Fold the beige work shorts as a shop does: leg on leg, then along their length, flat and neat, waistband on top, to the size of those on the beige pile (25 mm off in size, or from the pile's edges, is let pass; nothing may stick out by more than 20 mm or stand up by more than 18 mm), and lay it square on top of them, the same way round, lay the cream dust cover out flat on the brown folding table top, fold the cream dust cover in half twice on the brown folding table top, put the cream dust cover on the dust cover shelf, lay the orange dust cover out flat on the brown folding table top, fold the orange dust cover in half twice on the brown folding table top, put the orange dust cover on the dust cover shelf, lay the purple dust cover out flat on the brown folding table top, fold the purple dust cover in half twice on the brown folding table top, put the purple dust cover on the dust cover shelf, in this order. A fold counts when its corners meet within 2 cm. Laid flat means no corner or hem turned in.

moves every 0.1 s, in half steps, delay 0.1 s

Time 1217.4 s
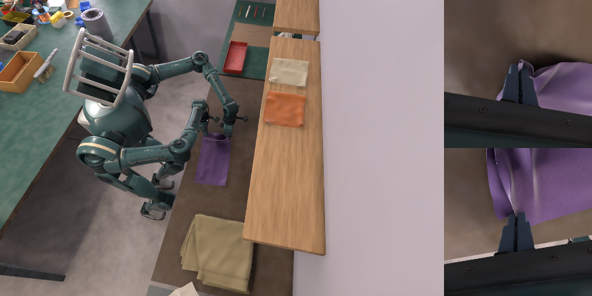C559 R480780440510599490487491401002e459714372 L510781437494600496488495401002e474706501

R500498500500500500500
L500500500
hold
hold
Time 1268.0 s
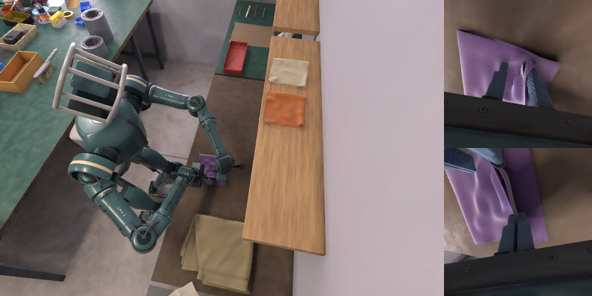C559 R480781375526590536484540410002e433725288 L502780378494597523483522404030e473712432

R501500497
hold
hold
hold
R499502498 L501494497496500500500
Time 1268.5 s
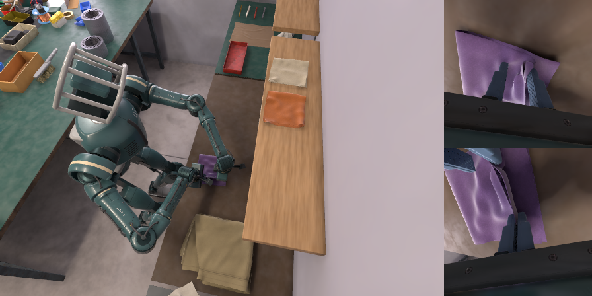C559 R480781375526590536484540410002e433725287 L502780378494597522483521404030e473712432

R498504497 L501486495489498502500
R498504497 L503478494486498504500
R498504497 L504474495481500504500
R497504495 L505474504479500503500
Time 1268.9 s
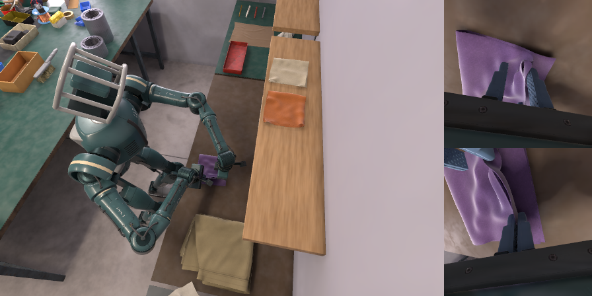C559 R480782374526590536484540410002e433726287 L503776377492599512484511402030e474710437

R497504495 L506478515480500502500
L508482521483500503500
R499502498 L508486526485500502500
R499500498 L507490528488500503500
